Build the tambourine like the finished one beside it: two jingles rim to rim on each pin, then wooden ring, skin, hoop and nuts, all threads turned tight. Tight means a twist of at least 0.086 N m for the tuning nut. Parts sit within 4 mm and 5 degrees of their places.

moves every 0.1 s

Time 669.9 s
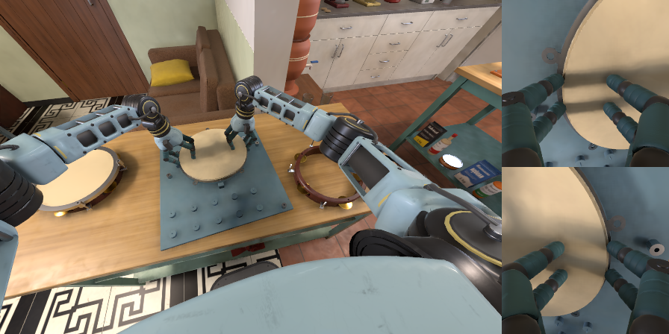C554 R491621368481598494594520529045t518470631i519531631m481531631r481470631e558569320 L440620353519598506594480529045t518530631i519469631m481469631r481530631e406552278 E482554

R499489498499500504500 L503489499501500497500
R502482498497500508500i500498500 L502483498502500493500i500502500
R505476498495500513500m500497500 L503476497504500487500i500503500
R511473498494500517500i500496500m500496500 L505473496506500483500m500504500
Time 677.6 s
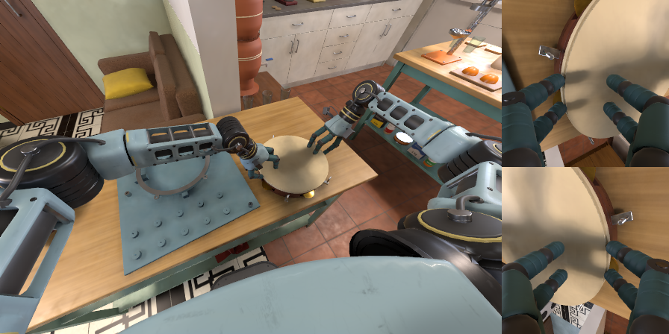C554 R566617357456588483581547534044t518470631i519530631m481530631r481470631e611563293 L515617336544588519581452533044t518530631i519470631m481470631r481530631e426552287 E482554

R496505498 L501504500
R496508498m500490499 L501508500i500505499
R496511498 L501510500500500499500
R497511497 L502510499
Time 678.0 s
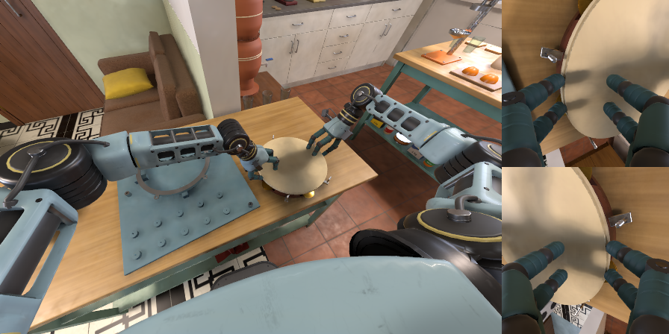C554 R566620357456588482581548534044t518470631i519530631m481530631r481470631e610564293 L515620336543588518582453534044t518530631i519470631m481470631r481530631e427553287 E482554

R497508497 L502508499
hold
hold
R496501498
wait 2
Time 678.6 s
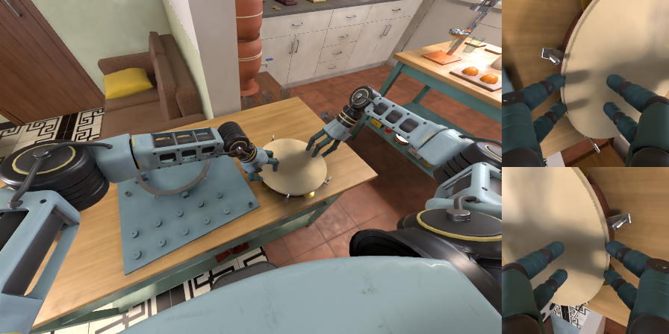C554 R566621357456588482581548534043t518470631i519530631m481530631r481470631e610564293 L515621336543588518582453534044t518530631i519470631m481470631r481530631e427554287 E482554

R500501499 L498500498
R503500501i500495500 L495500497
R504498501 L494498496
R503495501i500498500m500494499 L495495497i500503500
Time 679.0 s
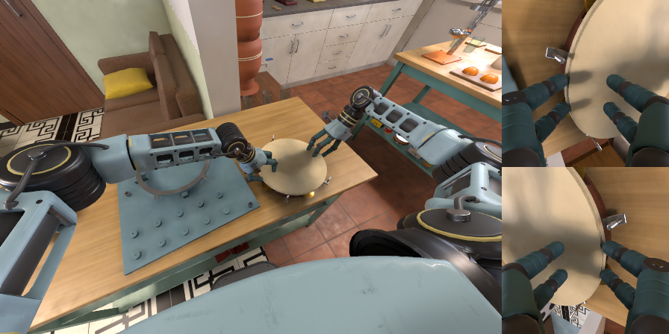C554 R567622358455588482581548534039t518470631i519526631m481525631r481470631e610565293 L513621335544588518581453534040t518530631i519474630m481475631r481530631e426554286 E482554

R502487500i500501500m500496499 L496487498i500499501m500505499
R501480499i500504500m500498499 L497480498i500496501m500502499
R499478499m500500499 L496478499m500500499
R494481499i500503500m500503500 L490479500m500497500
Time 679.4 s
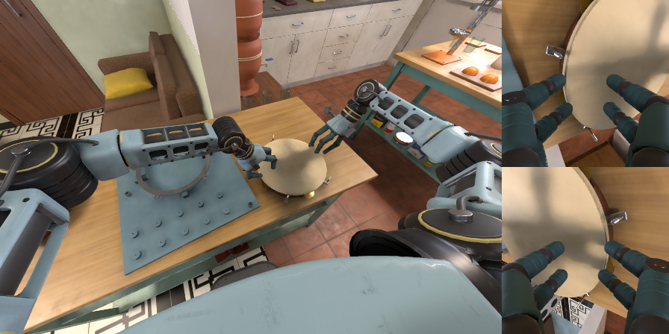C554 R567616358455588482581548534042t518470631i519529631m481523630r481470631e610563293 L512616335544588519581452533043t518530631i519471631m481477630r481530631e424552286 E482554

R480482501500501499500m500506501 L475481504499501501500m500494501
R463482504501501498500m500506501 L457483507499502502500m500494501
R442485507501502496500 L437488511498502504500m500495501
R427490509502503495500 L423493514498503504500
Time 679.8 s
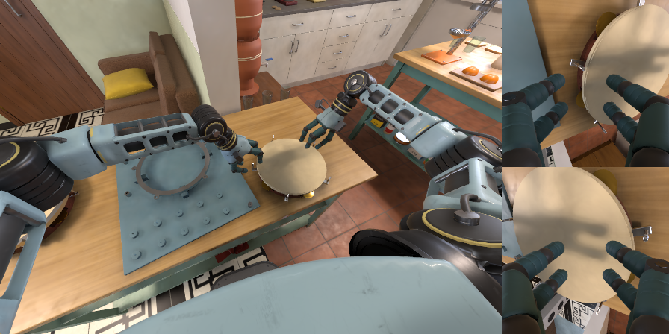C554 R555611360457589483583546533043t518470631i519529631m481529631r481470631e607564297 L498611338542589517583455533043t518530631i519471631m481471631r481530631e416549284 E482554

R417495510502504495500 L416497515498503505500
R413497511502504496500 L413499516498503505500
R412498511503503496500 L412499515498503505500
R412498511503503496500 L413499515498503505500
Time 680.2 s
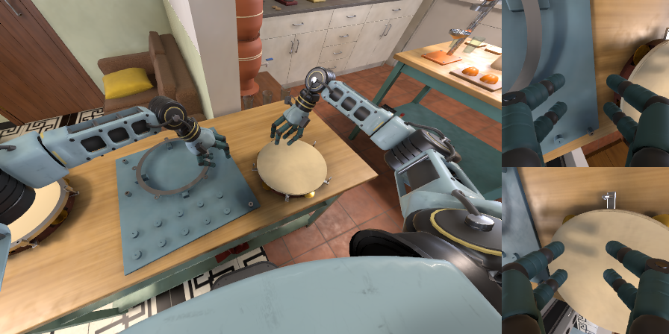C554 R528611364462591486586541531043t518470631i519530631m481529631r481470631e594569307 L471610344538592514586460531044t518530631i519471631m481470631r481530631e404550277 E482554

R414498510503503495500 L413500515498503505500
R418499509502504495500 L416500515498503505500
R433499507502503496500 L428500512
R451499505 L444500509499502503500
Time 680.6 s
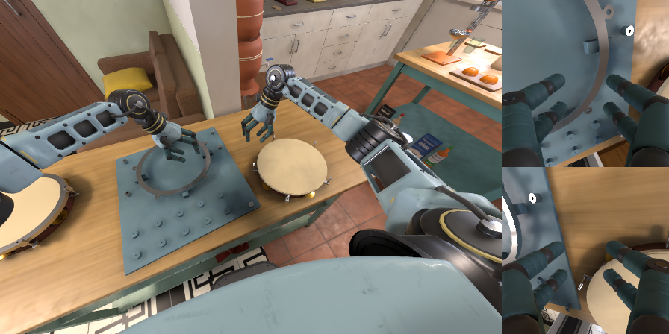C554 R503610368467594488589535528043t518470631i519530631m481529631r481470631e574570317 L445610349534593511589464529044t518530631i519471631m481470631r481530631e399551272 E482554

R472499503502501499500 L465500505
L483499502
R497499500501501500500
hold
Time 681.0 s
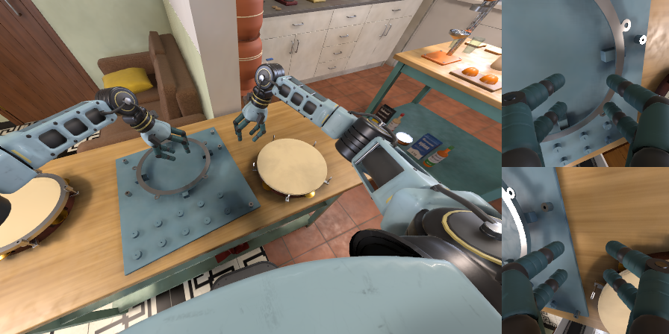C554 R498610369467594490590534528043t518470631i519530631m481529631r481470631e568569319 L439610350533594510590465528044t518530631i519471631m481470631r481530631e397551272 E482554

hold
hold
B501503505
B503511519
B505522537
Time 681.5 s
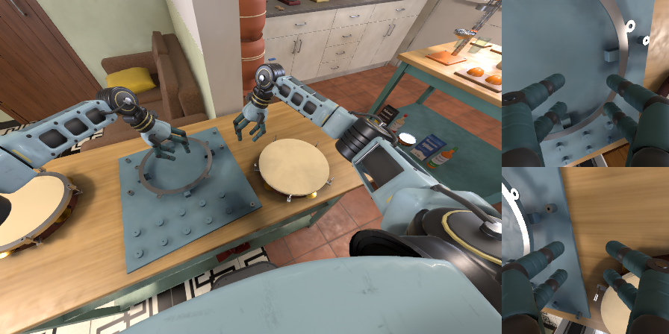C554 R498610369466594490589535528043t518470631i519530631m481529631r481470631e566569318 L438610350532594510590466528044t518530631i519471631m481470631r481530631e396551271 E482554

B506529549
B506530550
B505524540
B503514522
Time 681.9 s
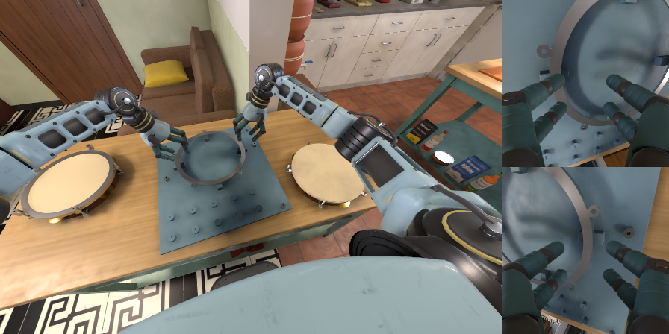C554 R499610369468594490590534528043t518470631i519530631m481529631r481470631e571569318 L439611350534594510589465528044t518530631i519471631m481470631r481530631e400551271 E482554

hold
R508500500
hold
hold
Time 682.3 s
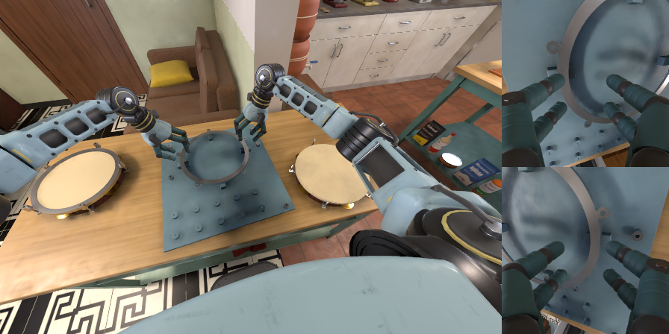C554 R498610369467594490590535528043t518470631i519530631m481529631r481470631e567569318 L438610350533594510590466528044t518530631i519471631m481470631r481530631e396551271 E482554

hold
hold
hold
hold
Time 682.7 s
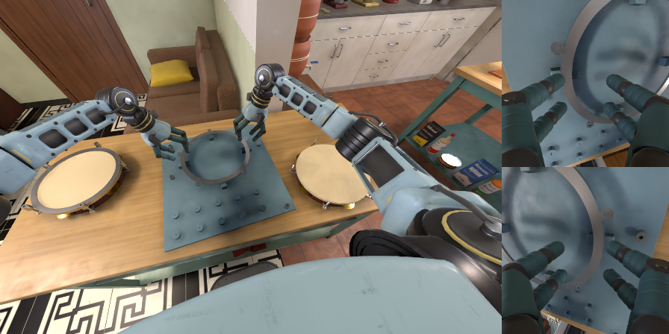C554 R498610369467594490590534528043t518470631i519530631m481529631r481470631e569569319 L439611350533594510590465528044t518530631i519471631m481470631r481530631e398551272 E482554

R500511499 L500511498
R497523498 L498523497
R495532498 L498531497
R495533498500499500500 L499532498
